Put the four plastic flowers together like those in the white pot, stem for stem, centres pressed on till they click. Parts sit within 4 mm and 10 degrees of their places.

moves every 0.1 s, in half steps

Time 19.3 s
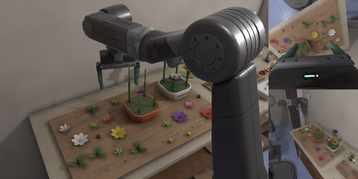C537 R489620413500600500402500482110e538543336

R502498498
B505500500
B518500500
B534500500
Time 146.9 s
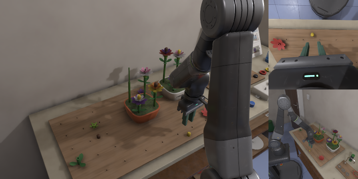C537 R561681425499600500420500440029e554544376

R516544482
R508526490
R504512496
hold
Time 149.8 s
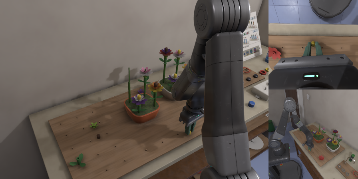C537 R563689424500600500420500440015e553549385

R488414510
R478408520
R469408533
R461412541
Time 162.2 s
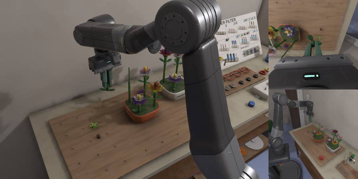C537 R478632433500600500420500440012e529543361

R553458577
R553462579
R555468581
R555472579
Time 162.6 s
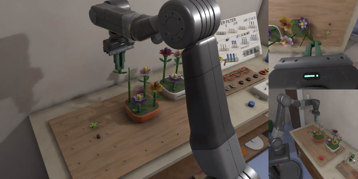C537 R489624451500600500420500440012e531546370

R549482571
R541494557
R527504536
R514508518
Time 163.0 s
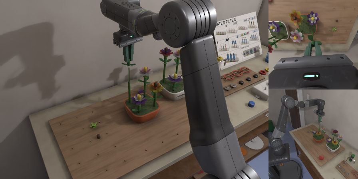C537 R497623462500600500420500440012e532549378

R506506506
hold
hold
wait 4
R502500496
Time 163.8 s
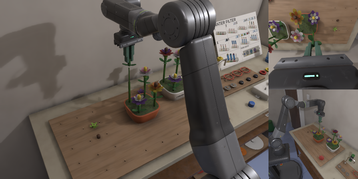C537 R497624463500600500420500440012e532550378

hold
R502498496
hold
hold
R500504500
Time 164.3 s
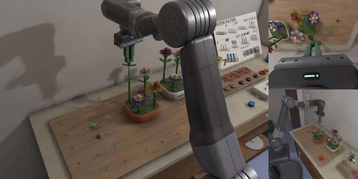C537 R497624463500600500420500440012e532549378

R498508502
R500510500
R502510498
R502510498
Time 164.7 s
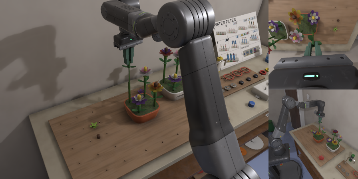C537 R497627463500600500420500440012e532550379

R502508498
R502506498
hold
hold
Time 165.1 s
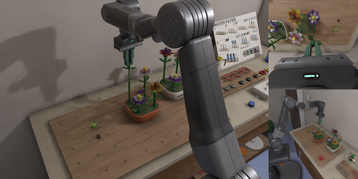C537 R497628463500600500420500440012e532550379

hold
hold
R502516498
R502536498
R502548500
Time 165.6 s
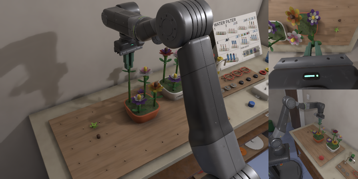C537 R497634463500600500420500440012e531551380

R502550498
R502548498
R502542498
R502530498
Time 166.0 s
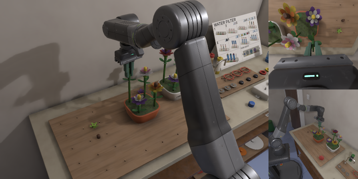C537 R497644463500600500420500440012e530553382

R502518498500500500511
hold
hold
hold
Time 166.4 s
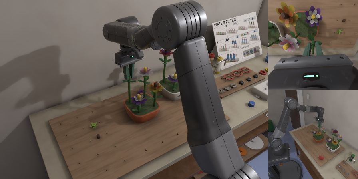C537 R497646463500600500420500440023e529553383

hold
hold
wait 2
R500482498
R496468500500500500527
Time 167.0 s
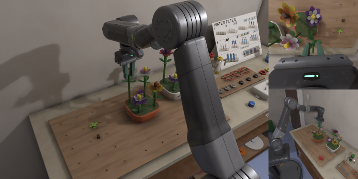C537 R496643463500600500420500440023e529553382

R480472508
R456488515502502502500
R428504505502504502500
R408514486502506500500
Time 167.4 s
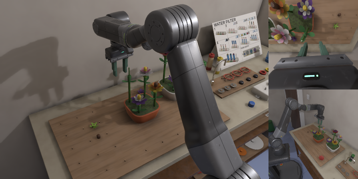C537 R484642465500600501418500442049e525556384

R409534465500508500500
R423552453500510502500
R441566447500510502500
R453576445500510500500
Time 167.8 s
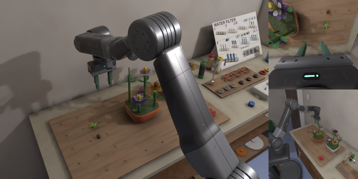C537 R468655454500600501414500448050e515560382

R459582443500512500500
R463584443500512500500
R469586445500510502500
R473586448498510502500
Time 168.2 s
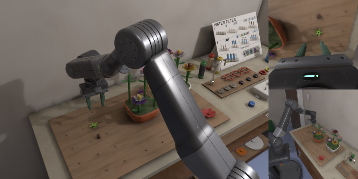C537 R460674442500600501410500456050e507564380

R477578456498508500500
R483568466500506500500
R492548478
R498528490
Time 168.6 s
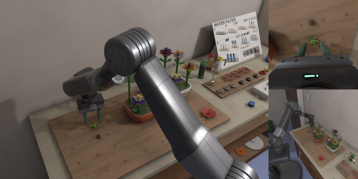C537 R456688436500600500409500459050e500569380

R502512496
hold
hold
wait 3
R500506498
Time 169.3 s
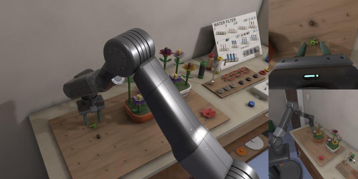C537 R456689436500600500409500459050e500570380

R500514498500498500500
R500518500
R502516500500500500489
R504512498
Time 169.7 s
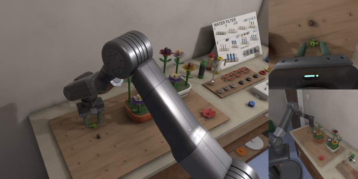C537 R456693436500600500409500459050e498572381

R502506498
hold
R502498498
R502498498500500500496
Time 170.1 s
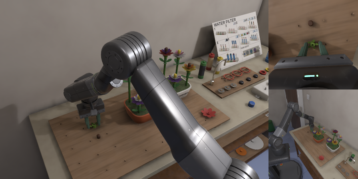C537 R456694436500600500409500459039e498572382

hold
hold
hold
R504464500
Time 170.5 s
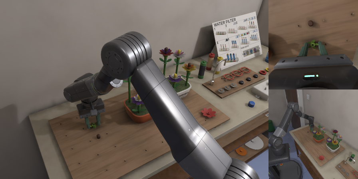C537 R456693436501600500409500459037e498573382

R506430502
R512406504500498502500
R520398510
R528394516500498500500
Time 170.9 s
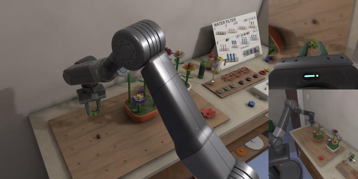C537 R459672438499600500409499458037e505563377

R536398521
R542402525500498498500
R548406529500496498500
R553410531500496500500
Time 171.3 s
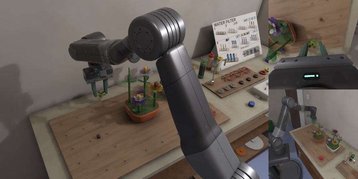C537 R468651444500600500410500456037e516555375

R559414535
R563418539500498500500
R567424541
R571430543500498500500
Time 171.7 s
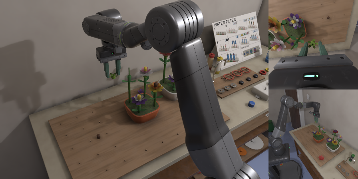C537 R482633453500600500411500454037e525551375

R573440543
R569456539500498500500
R557476533
R536496521
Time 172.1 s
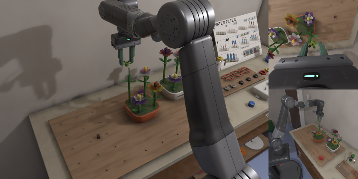C537 R495626462499600500412499453037e531549378

R518510510
R506508502
hold
hold
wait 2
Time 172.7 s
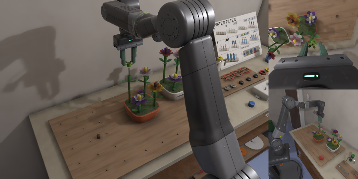C537 R496627463500600500412500453037e532550379

R502504500
R500510502
R500512502
R502510500
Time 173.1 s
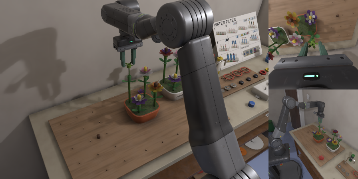C537 R496629463500600500412500453037e531551380

R502510498
R502510498
hold
R502500498
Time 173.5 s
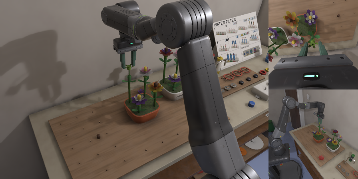C537 R496631463500600500412500453037e531551380

hold
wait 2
R502514498
R502528498
R502534500
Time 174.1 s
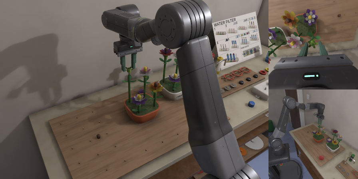C537 R496635463500600500412500453037e531551381

R502532498
R502522498
R502512498500500500510
R502504498
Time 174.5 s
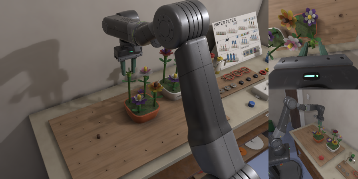C537 R496640463500600500412500453037e530552382

hold
hold
hold
hold
R508488496500498500535
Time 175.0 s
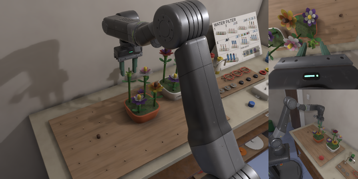C537 R496640463500600500412500453047e530552382

R516478494
R538478485
R562488477500498500500
R584496473500496498500
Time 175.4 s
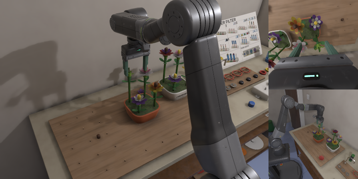C537 R506637460500600500412500452082e535548378

R598504472500496498500
R604512474498496500500
R606518478
R604526482500498498500
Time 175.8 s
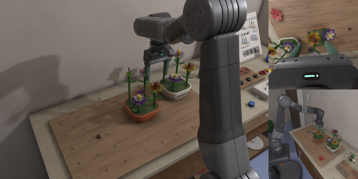C537 R529640455500600499414499450082e545544373

R600534484500498498500
R596542490500498500500
R594550496500498500500
R592556498
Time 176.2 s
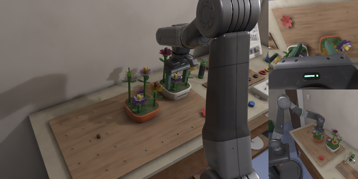C537 R550651453500600499415499448082e552543375

R588560501
R586562503
R584564505502498500500
R582566505
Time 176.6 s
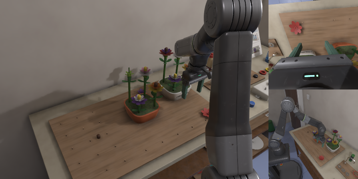C537 R569665455500600499415499447082e558547383

R582566505
R580568505
R576568505
R564564503
